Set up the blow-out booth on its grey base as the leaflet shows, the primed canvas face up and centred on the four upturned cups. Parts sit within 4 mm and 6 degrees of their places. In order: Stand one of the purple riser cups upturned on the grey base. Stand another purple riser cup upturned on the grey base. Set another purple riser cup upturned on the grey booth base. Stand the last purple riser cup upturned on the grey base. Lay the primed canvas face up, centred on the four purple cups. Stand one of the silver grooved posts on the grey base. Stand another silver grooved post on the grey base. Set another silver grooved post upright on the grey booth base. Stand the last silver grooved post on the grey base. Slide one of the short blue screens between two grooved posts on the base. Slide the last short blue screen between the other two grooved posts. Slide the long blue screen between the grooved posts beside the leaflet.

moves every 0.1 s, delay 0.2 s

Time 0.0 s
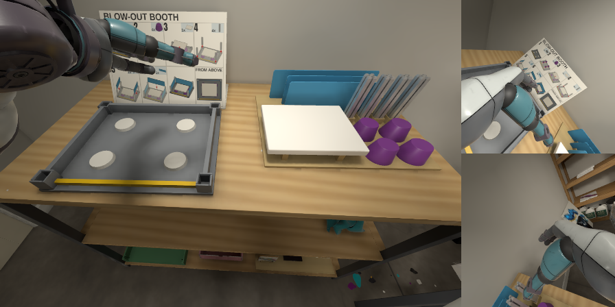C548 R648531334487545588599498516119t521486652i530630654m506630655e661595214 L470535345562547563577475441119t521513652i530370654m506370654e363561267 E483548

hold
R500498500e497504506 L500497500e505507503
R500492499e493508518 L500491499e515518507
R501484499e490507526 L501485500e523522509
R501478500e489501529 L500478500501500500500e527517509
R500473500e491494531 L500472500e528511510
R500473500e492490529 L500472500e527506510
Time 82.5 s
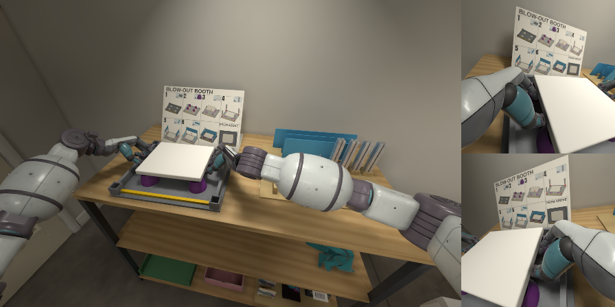C536 R480618390428569513519501598017t521532653i523585654m509554589e619592308 L416618402571570489484501401025t521474653i522410655m509446593e376605272 E491536

R500501500t500497500m500500499
R500504502i500502500m500500501e500499501 L500503502
R499507504500500501500t500498500m500500503e500500501 L499505503499499501500
R499507503 L500506503
R500507501m500500503 L500505501500500501500t502500499
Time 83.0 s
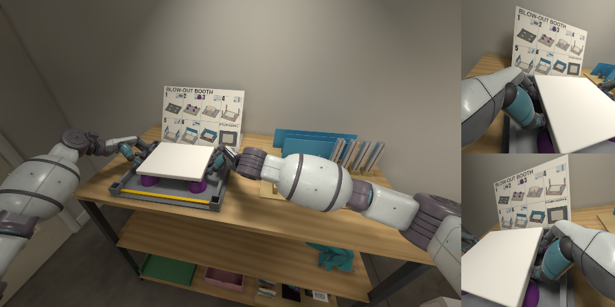C536 R480620391428568513519501598022t521528653i522589654m509554588e619591308 L416620403570570489485500401025t521474653i522410655m509446593e376605272 E491536

R500506500 L500505500
R500505500 L500505500
R500503500t501501500i500499500 Lt501500500
Rt500498501i499501501m500501503
Lt499500501
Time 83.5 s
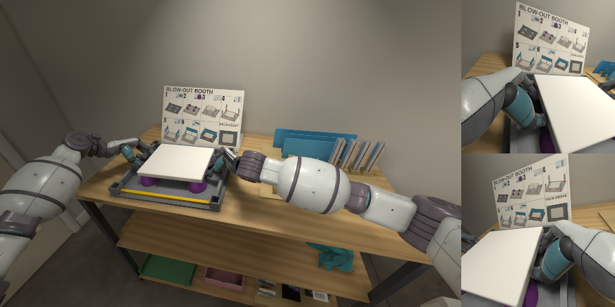C536 R480622391428568513519501598023t521528653i522589654m509554590e618593308 L416622403570571489484500401025t522474653i522410655m509446593e377605272 E491536

Ri500501500
R501499500 L499499500
R508496498 L492497500500500499500e496494501
R514491496500500499500 L484492501
R516481496 L483479502500501499500
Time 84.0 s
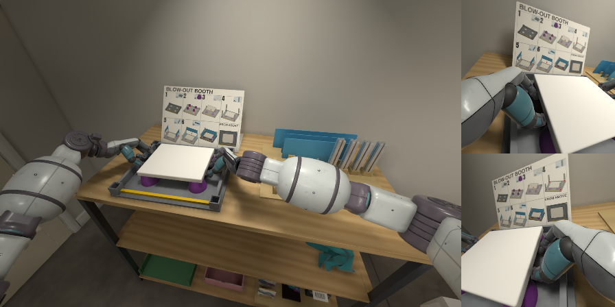C536 R481622390428568513519501598026t521526654i522590654m509555593e620592307 L415622403570570489484500401025t522474653i522410655m509446593e376604272 E491536

R514471496500500499500 L486468501
R514462499500500498500e513476503 L482462498500501501500
R514457499500499497500t501503499i500499500e512471505 L475464493500502502500
R518452501499499495500e512466506 L464471486501503503500
R522450502498500492500t500506499i500496500m500500498e512463506 L455479480501504504500
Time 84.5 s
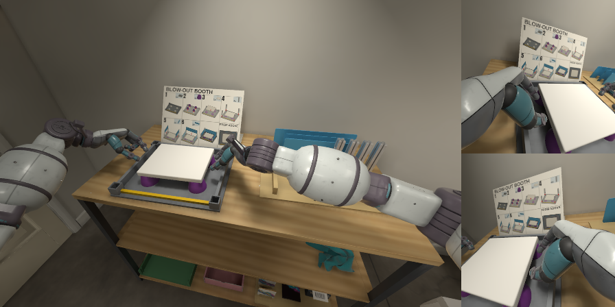C536 R489607389430570514519500598025t521527653i522590654m509555593e626583307 L405606403570571488483500402025t522474653i522410655m509446593e372596274 E491536

R528450504498500490500t500501500i500498500m500499500e511460506 L451483478501505504500
R531451504497499488500t500501500i500498500e511460504 L451483478501505504500
R538458505497499485500t500504499i500495499m500500498e511461502 L451484478501505505500
R542465506497500483500t500499500i500500501m500501500e510463500 L451482478501505505500
R547478506496500481500i500501501e509469498 L451484477501505505500
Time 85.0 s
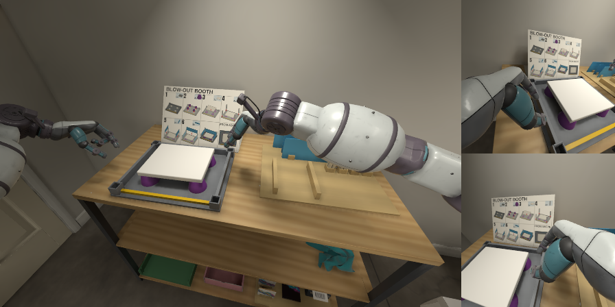C536 R505582391444582511519500598018t521531653i522586654m509554592e633563309 L380597392563576485475501403025t522474654i522410655m509446593e362587270 E491536

R548486507496499480500t500497501i500502500e508474497 L451483478501505505500
R549495508495499479500e507479497 L452485479500505505500
R548498508496500480500e506482497 L457485481500505505500
R549500508496500480500e505484497 L466488484500504504500
R549500507496500479500e503486498 L477492489500503503500
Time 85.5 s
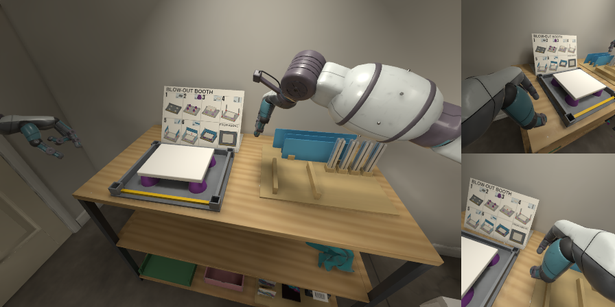C536 R531576394475597504518500598021t521529653i523587654m509555592e638550307 L354588380555581481467501406025t522474654i522410655m509446593e356575268 E491536

R549499508496500479500e503487498 L488496495
R548500508496500479500e503488498 L496499499
R548501508496500479500e504490497
R548500508496499480500e502490498
R549502507496500480500e503492497
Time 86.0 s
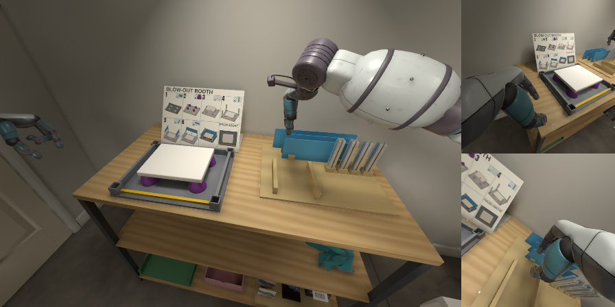C536 R559576397511599497517501599022t521529653i523587654m509555592e640543305 L347586377553583480464500407025t522474654i522410655m509446593e355571268 E491536

R549503507497500480500e504493496
R549507506497500480500e505496495
R548512506497499481500e507499493
R546518504498499484500e510503490
R542521502498500488500e510505489 L500500500
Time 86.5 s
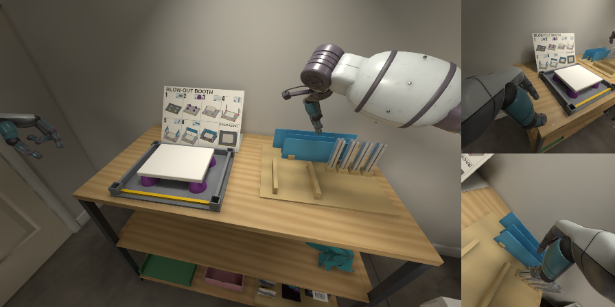C536 R586578400544589491517501599022t521529653i523587654m509555592e643541302 L348586377553583480464500407025t522474654i522410655m509446593e355571268 E491536

R533519501499500492500
R522515500499500494500
R511510499
hold
hold
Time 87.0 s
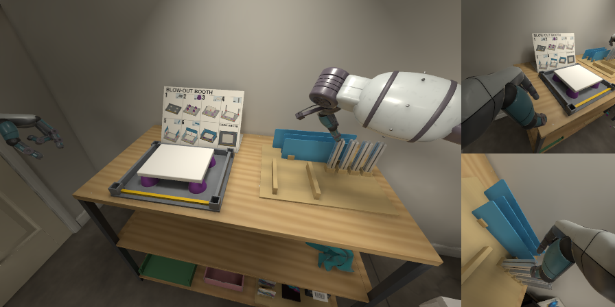C536 R601587401556582489517502599021t521529653i523587654m509555593e647544298 L347587377552583480464500407025t522474654i522410655m509446593e355571268 E491536

R500500500
R501502500
R505508499
R509514498
R512518497
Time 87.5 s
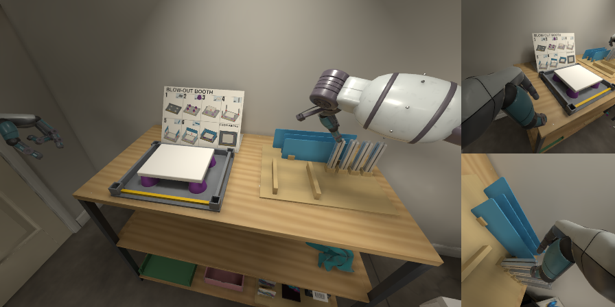C536 R602588401556582489517502599021t521529653i523587654m509555593e647544297 L347587377553583480464500407025t522474654i522410655m509446593e355571268 E491536

R512518497t500502500
R510516497501500499500t500506500i500496500
R508512498t500509500i501493500
R504507499t500511500i501490500
Rt500511500i501489501
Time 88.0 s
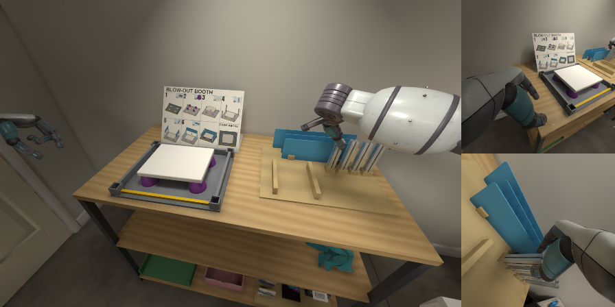C536 R608596399557582490517501599014t521534653i523583655m509555592e650547294 L347587377553583480464500407025t522474654i522410655m509446593e355571268 E491536

Rt500499499i500497500
R500500500t501504498i501496498m500499499
Rt502510496i502491496m500499496
Rt501515496i502488496
Rm500500496
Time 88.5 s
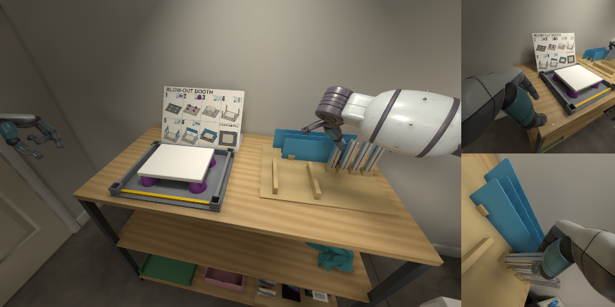C536 R608597399557582490517501599007t522538653i524578655m509554591e651547293 L347587377553583480464500407025t522474654i522410655m509446593e355571268 E491536

Rt501514496i502487496m500500496
Rm500500496
Rm500500496
Rm500500496
hold
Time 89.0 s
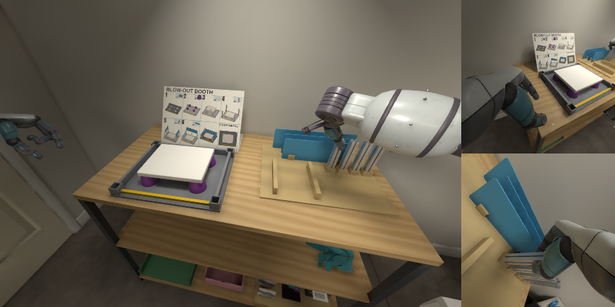C536 R608597399557582490517501599006t522539653i524578654m509554584e651547293 L347587377553583480464500407025t522474654i522410655m509446593e355571268 E491536

R500495500m500500497
R500486500e500492501
R499476500m500501498
R497469499499499500500
R491463499499498500500
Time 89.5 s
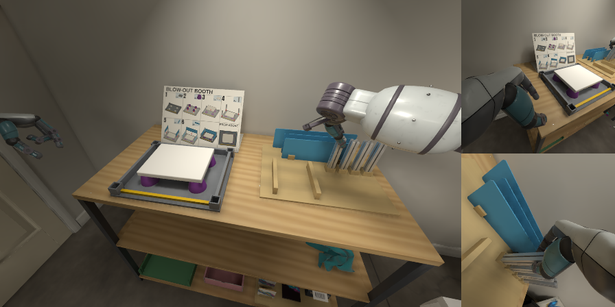C536 R608591399557582490517501599007t522539653i524578654m509555580e651544293 L348586377553583480464500407025t522474654i522410655m509446593e355571268 E491536

R482458499500496501500
R469463501500494500500e490487512
R456477505500491500500e484490518
R447491508500489500500e479495523
R444498509500488500500e478497523
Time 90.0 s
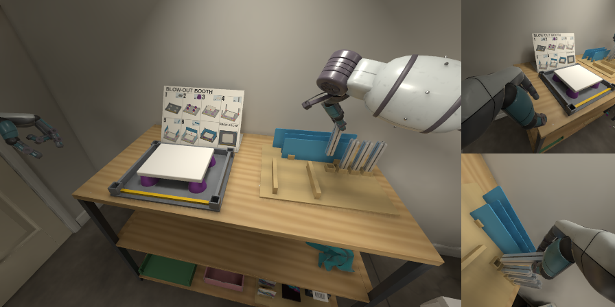C536 R596574400557582495507501600007t521540653i524578654m509555579e646539298 L347586377553583480464500407025t522474654i522410655m509446593e355571268 E491536

R444500509500487500500
R444499509500487501500
R445501508500488501500e476500522
R445500509500488500500e476498521
R444499509500487500500e472499522
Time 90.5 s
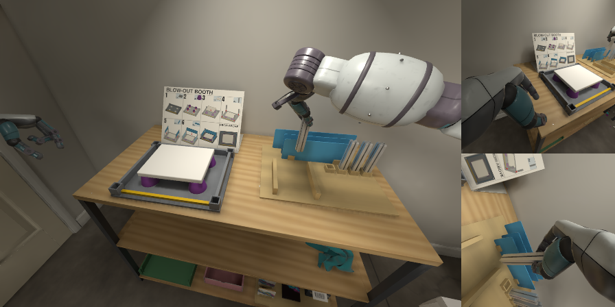C536 R566574405557582508485501599007t521540653i524578654m509555579e634539310 L347587377552583480464500407025t522474654i522410655m509446593e355571268 E491536

R444498510500487501500e473500520
R445499510500487501500e471500520
R446501510500488501500e471502519
R446500511501488501500e470500518
R445501511501487501500e469500517
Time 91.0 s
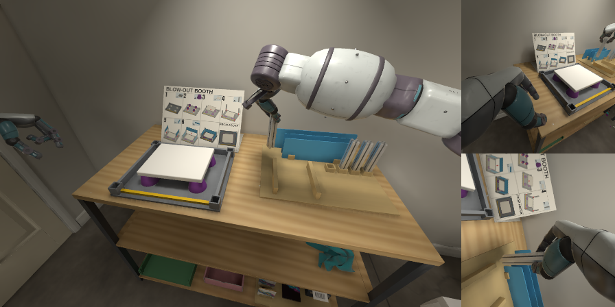C536 R537573411553582520463502593007t521540653i524578654m509555579e619538322 L348586377552583480464500407025t522474654i522410655m509446593e355571268 E491536

R445500511501487500500e469501516
R446500510500487500500e466500516
R446501510500487501500e468500514
R446499511501487501500t502513497m500501499e467500513
R446501511501488501500e466502512
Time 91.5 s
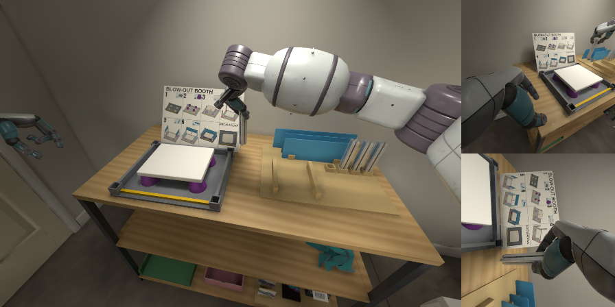C536 R508573417547582532442501582007t521540653i524578654m509555579e601538330 L347586377552583480464500407025t522474654i522410655m509446593e355571268 E491536

R446499512501488501500e464501511
R446500511500487501500e464501510
R446500511500487501500e463502509
R446501511501487501500e462502508
R446499512501487501500
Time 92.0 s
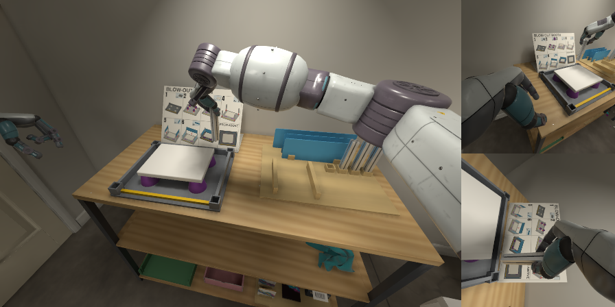C536 R475573424537583542424501565007t522539653i524578654m509556578e581538337 L348586377552583480464500407025t522474654i522410655m509446593e355571268 E491536

R447500512501487501500
R447500512501487501500
R446500512501487500500e454500502
R446500511500488500500e453499499
R446499511501488501500e451500498
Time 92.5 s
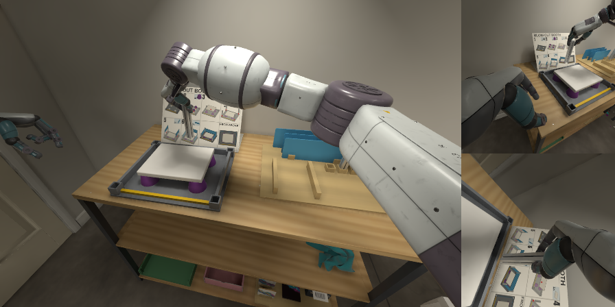C536 R449573430528583549412501548007t522539653i524578654m509556578e557538339 L347586377552583480464500407025t522474654i522410655m509446593e355571268 E491536

R447501512501487501500e450502495
R448502512501487501500
R450505511501488501500t503514496i501487496e444498490
R455512510501489501500e446497488
R462518509501491501500
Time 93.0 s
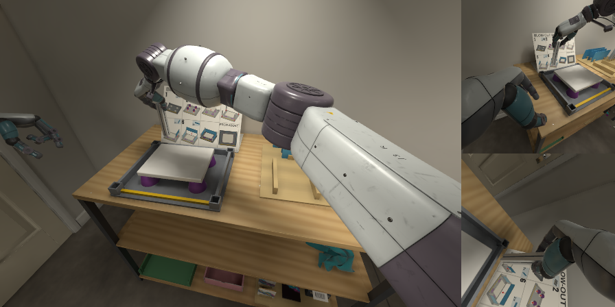C536 R421575436516583553404500528007t522539653i524578654m509556578e528538336 L347586377552583480464500407025t522474654i522410655m509446593e355571268 E491536

R472524507501493500500
R482523505501496500500
R491516503501498501500
R498508501
hold
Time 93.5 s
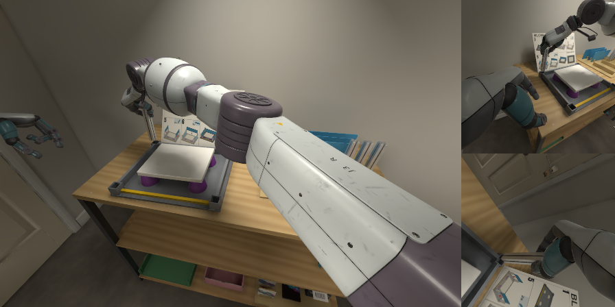C536 R407585439509583555401499517007t523539653i523578654m509556578e509542329 L348586377553583480464500407025t522474654i522410655m509446593e355571268 E491536

hold
hold
R500501501500499499500
R501502503500498498500
R501503503500498497500t501514496
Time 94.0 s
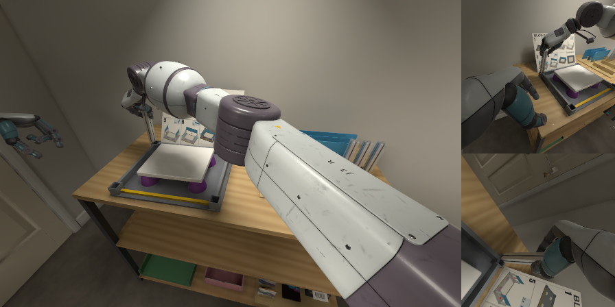C536 R407585440509583556401500516007t523539653i523578654m509556578e508542329 L348586377553583480464500407025t522474654i522410655m509446593e355571268 E491536

R501504503
R501505502500499498500
R501506501
R500505500
R500505500
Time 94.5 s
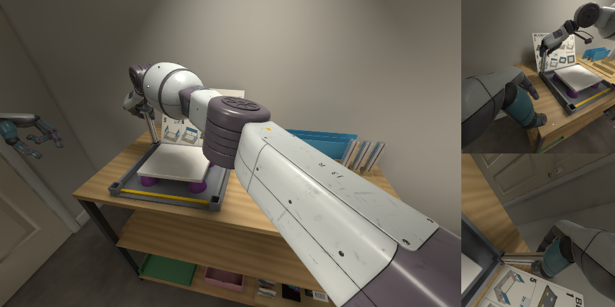C536 R407587441510582556401503514007t523539653i523578654m509556578e503542327 L348586377553583480464500407025t522474654i522410655m509446593e355571268 E491536

R500505500
R500506500
R500506500
R500506500
R500506500
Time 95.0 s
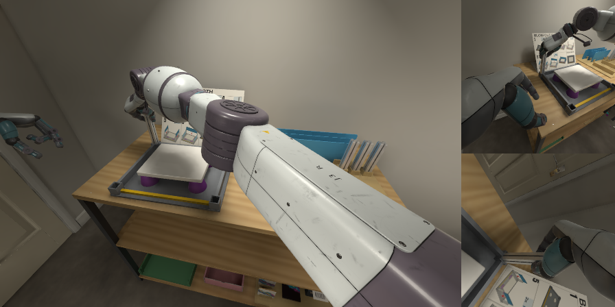C536 R407590441510582556401503514007t523539653i523578654m509556578e503544327 L348586377553583480464500407025t522474654i522410655m509446593e355571268 E491536

R500506500
R500505500
R500505500
R500505499t500513496
R500505499
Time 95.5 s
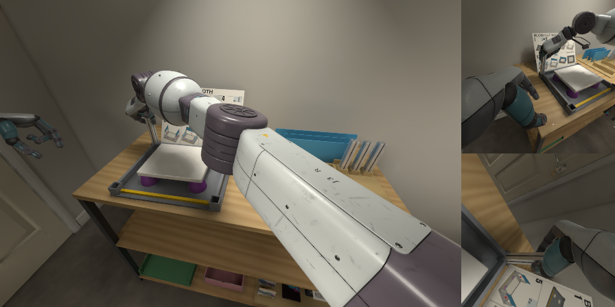C536 R407593441510582556401503514007t523539653i523578654m509556578e503546326 L348586377553583480464500407025t522474654i522410655m509446593e355571268 E491536

R501505500
R501506500
hold
R500504500
hold
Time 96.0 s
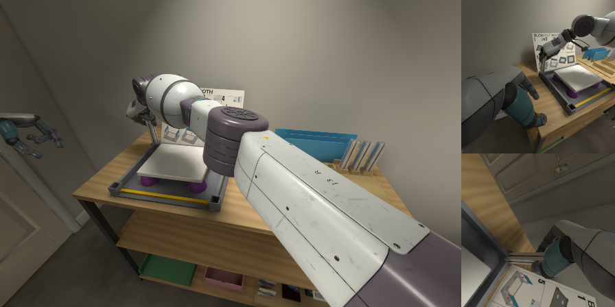C536 R407595441510582556401503514007t522539653i523578654m509556578e504547327 L347586377553583480464500407025t522474654i522410655m509446593e355571268 E491536

hold
R500500501500500500500
hold
R500501500
hold
R500501500
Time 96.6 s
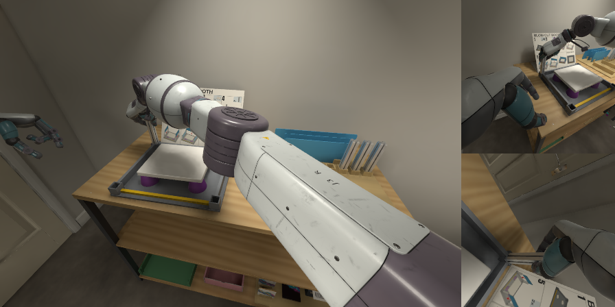C536 R407595441510582556401503514007t521539653i523578654m509556578e504547327 L348586377553583480464500407025t522474654i522410655m509446593e355571268 E491536

hold
R500500500
hold
hold
hold
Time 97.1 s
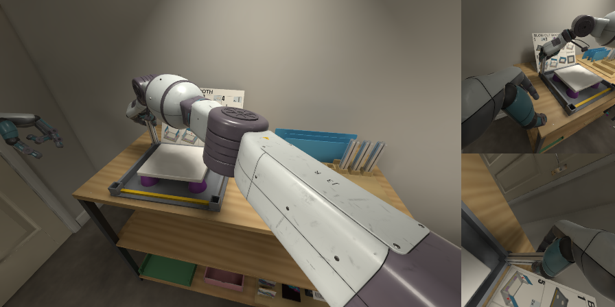C536 R407595441510582556401503514007t522539653i523578654m509556578e504547327 L348586377553583480464500407025t522474654i522410655m509446593e355571268 E491536

hold
Rt501507498i501493498
Rt499500500i500499500
Rt500499500i500501500
hold
Rt500499500i500501500
Ri500501500
Rt500495500i499505500m500500501
Rt500490500i499509500m500499506
Rm500500507
Rm500500507
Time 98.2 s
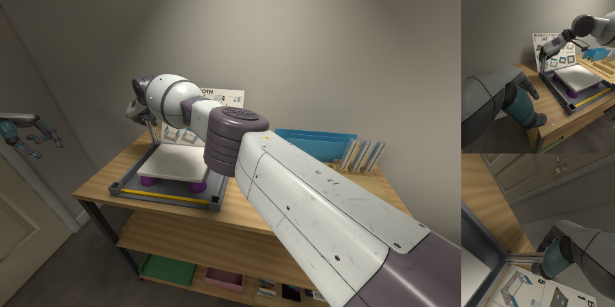C536 R407595441510582556401503514015t521534653i523583655m509556579e504547327 L348586377553583480464500407025t522474654i522410655m509446593e355571268 E491536

Rm500500507
Rm500499506
R500496498m500499505
R499488494m500500502
R500479491499500500500m500500501
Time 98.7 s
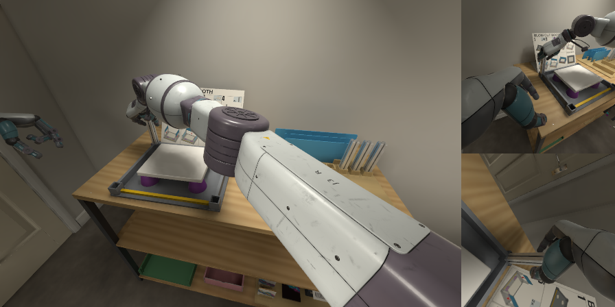C536 R407595441510582556401503514025t521527653i522589655m509555592e505547327 L348586377553583480464500407025t522474654i522410655m509446593e355571268 E491536

R500472488e518483508
R511471488500503500500e534478514
R530477488500507500500t500504500i500496500e555481519
R547485490499510500500t500501500i500499500e567486518
R554488492499511501500t500502500i500498500e565487515
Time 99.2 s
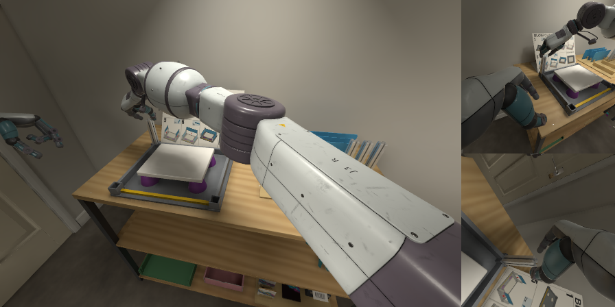C536 R413583435514582556402503519024t521528653i522589655m509555592e521539334 L348586377553583480464500407025t522474654i522410655m509446593e355571268 E491536

R554490492499512501500t500499500e559488510
R553490491499512500500t500500501e554489506
R553493490499512500500t500499500e552490503
R554496491499513500500t500501500e548491501
R555497492499513500500
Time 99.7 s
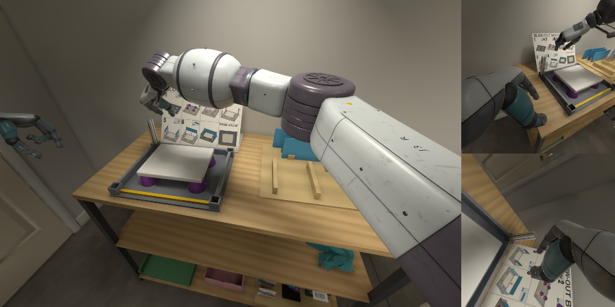C536 R438578430523582553407502537022t521528654i522587655m509554592e552533339 L347586377553583480464500407025t522474654i522410655m509446593e355571268 E491536

R555499492499513499500
R555501491499513499500e542497496
R554500491500513499500e541493494
R554499492500513499500
R554498492499513500500t500499500
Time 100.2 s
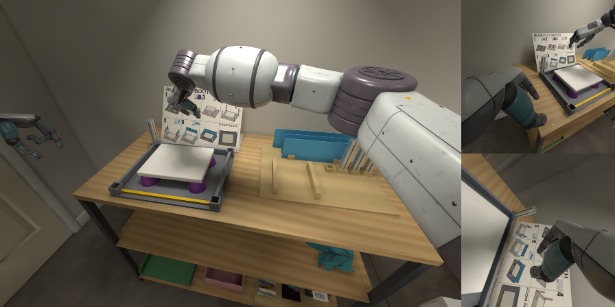C536 R467577425534582546418502557021t521529653i522587655m509554592e576530337 L347586377553583480464500407025t522474654i522410655m509446593e355571268 E491536

R555500492499514500500e536497491
R555500492499514500500e537496489
R555499492500513499500e534496489
R555501492499513499500e534500488
R555499492499513499500e533500487
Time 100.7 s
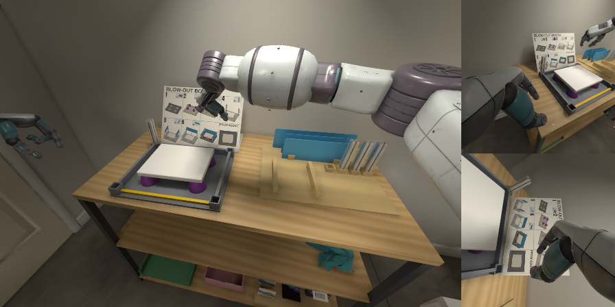C536 R496577420544582537433502574022t521528653i522587655m509554592e596529332 L347586377553583480464500407025t522474654i522410655m509446593e355571268 E491536

R556499492500514499500e532498486
R556499492500514499500e531497485
R555500492499513500500e531499484
R555500492499513500500
R556500493500513499500
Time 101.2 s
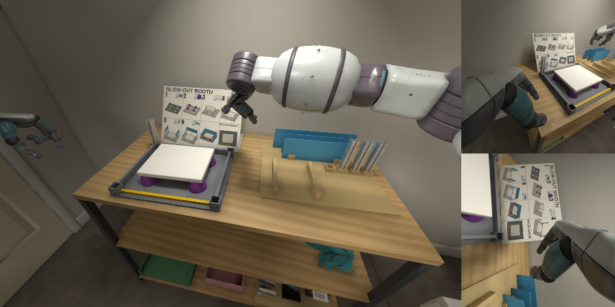C536 R525577415552582526452502588022t521528653i522587655m509554592e614529324 L347586377553583480464500407025t522474654i522410655m509446593e355571268 E491536

R555500493500513499500e527501483
R555499492500514499500e528499481
R555499491500513499500e526499481
R555499492500513499500e526501480
R555499492499513500500e525503480
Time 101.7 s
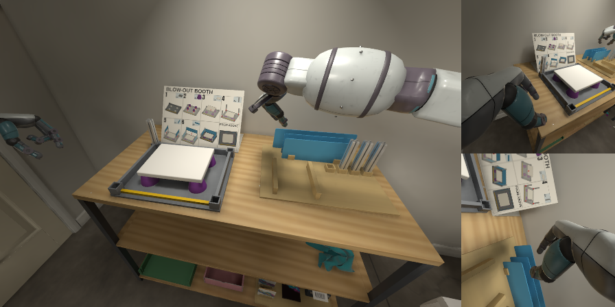C536 R558576409557581512476502597022t521528653i522587655m509554592e630529314 L348586377553583480464500407025t522474654i522410655m509446593e355571268 E491536

R555501492499513500500e522503481
R555502492500513499500e522503480
R553501492500512499500e522502479
R551509491500511499500e520506480
R549510493500510499500e519505480
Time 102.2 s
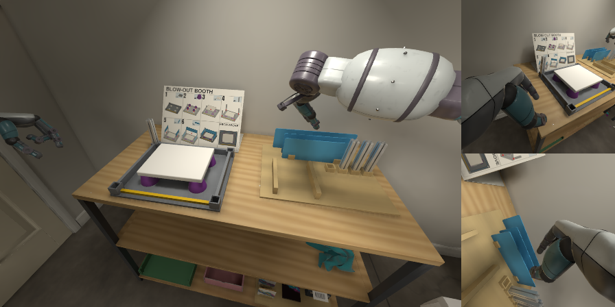C536 R584577405558582500497502600022t521528653i522587655m509554592e642531302 L347586377553583480464500407025t522474654i522410655m509446593e355571268 E491536

R546513494500508500500
R543518493500507500500
R537517494500506499500
R528512496500504499500
R517508498500503500500
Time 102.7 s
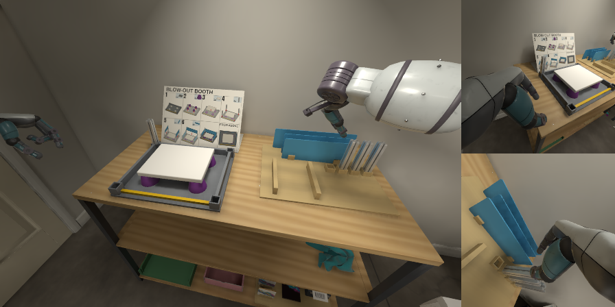C536 R608584401557582491512502599022t521528653i522587655m509554592e651535293 L347586377553583480464500407025t522474654i522410655m509446593e355571268 E491536

R507503499
hold
R499500500
hold
R502504499
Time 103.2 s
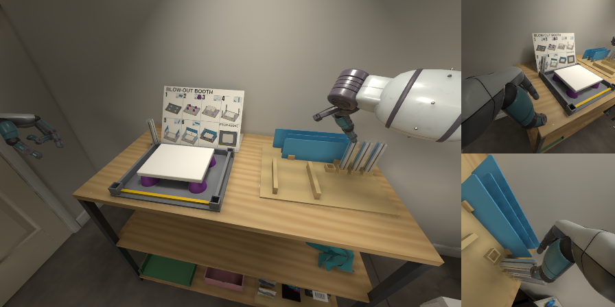C536 R614587400557581489516502599022t521528653i522587655m509554592e653537291 L348586377553583480464500407025t522474654i522410655m509446593e355571268 E491536

R506511497
R509517495e506502492
R510519494
R510516495501500500500t500504500i500497500
R509514497t500508500i501494500
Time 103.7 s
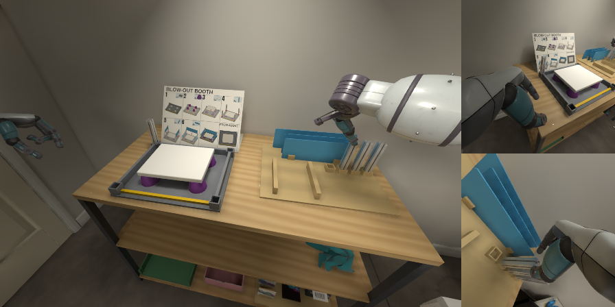C536 R617592398557581489516502599022t521528653i522587655m509554592e654538288 L347586377553583480464500407025t522474654i522410655m509446593e355571268 E491536

R506510498t500510500i501491500
Rt500511500i501489500
Rt500505500i500494500
Rt501503499i501497499
Rt501509497i501491497m500500496
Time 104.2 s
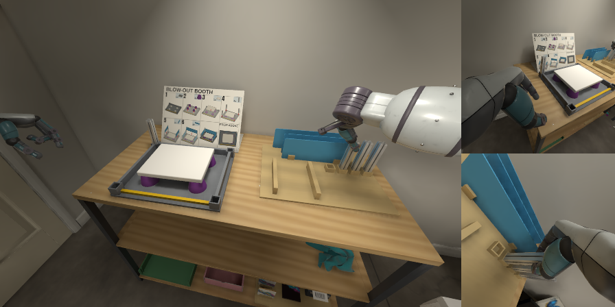C536 R620597397557581490516501599009t521538654i523578656m509554592e656539286 L348586377553583480464500407025t522474654i522410655m509446593e355571268 E491536

Rt501514495i502486495
Ri502487496m500500496
Rt501516496i502485496m500500496
Rm500500496
Rm500500496
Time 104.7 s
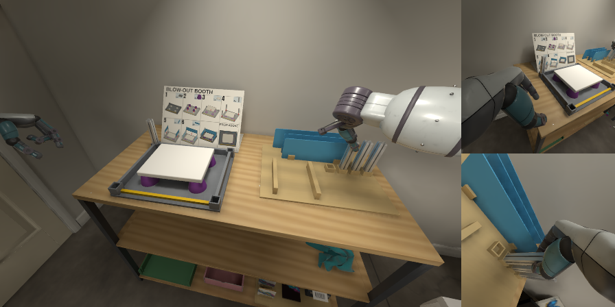C536 R620597397557581490516501599007t521539653i523577655m509555587e656539286 L347586377553583480464500407025t522474654i522410655m509446593e355571268 E491536

R500498500
R500490500m500500496
R499481500
R497473499i503484495m500500496
R495468498
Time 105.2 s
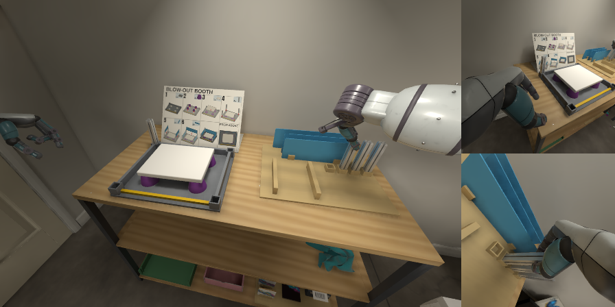C536 R620593397557582490516501599007t521539653i523578655m509555581e656538286 L347586377553583480464500407025t522474654i522410655m509446593e355571268 E491536

R487461496500498500500e499487501
R477459493499495500500e497483504
R462468492500493500500
R451484492500491500500
R445495493499489500500
